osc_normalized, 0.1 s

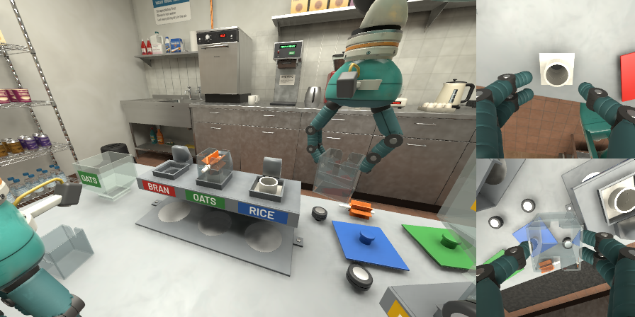R 472 -180 226, 0 0 -100, 67 74 0, 53, tips 0 -35 145, 12 35 147, -12 35 146. L 299 210 108, 0 0 -100, -21 -98 0, 54, tips 0 36 146, 12 -35 147, -12 -35 146. Base. Head 0 23. Camera 201 0 340, 92 0 -39, 0 -100 0

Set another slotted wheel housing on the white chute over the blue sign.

[0.035, 0.148, 0.021, 0.004, 0.000, 0.124, 0.40, 0.000, 0.000, 0.000, 0.000, 0.000, 0.000, 0.000, 0.000, 0.000, 0.000, 0.000, 0.000, 0.000, 0.000, 0.000, 0.14, 0.000, 0.000, 0.000, 0.000, 0.000, 0.000, 0.000, 0.000, 0.000, 0.000, 0.000, 0.000, 0.000, 0.000]
